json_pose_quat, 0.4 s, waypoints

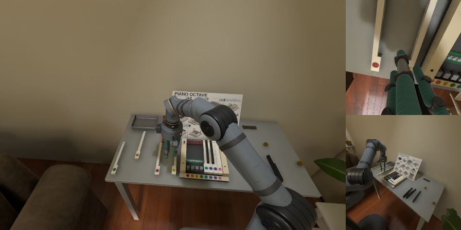R 505 232 91, -12 6 -99, 83 -54 -13, 35. Base. Camera 24 176 798, 74 6 -67, 8 -100 0
{"arm": {"position": [0.505, 0.232, 0.091], "rotation": [0.054, -0.878, -0.475, 0.040], "gripper": 0.035}, "base": [0.000, 0.000, 0.000]}

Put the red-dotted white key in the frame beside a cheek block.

{"arm": {"position": [0.504, 0.272, 0.091], "rotation": [0.022, -0.984, -0.175, 0.014]}}
